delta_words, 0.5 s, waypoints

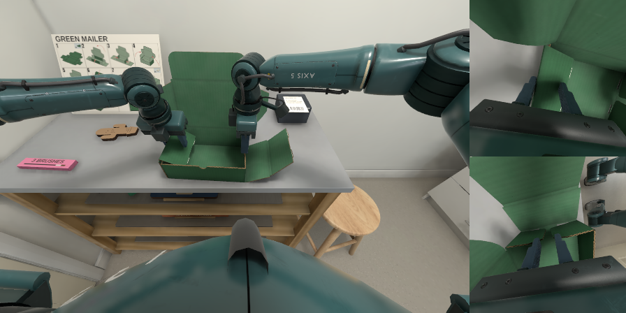R 30 352 376, -1 100 1, -6 1 -100, 28. L -182 361 396, 3 96 28, 100 -1 -6, 45. Base. Head 3 47. Camera 434, 0 73 68, 100 0 0

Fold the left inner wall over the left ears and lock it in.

R right 1 down 10 tipaway 0 open 2 L down 28 near 2 tipaway 19 close 9 B500500500
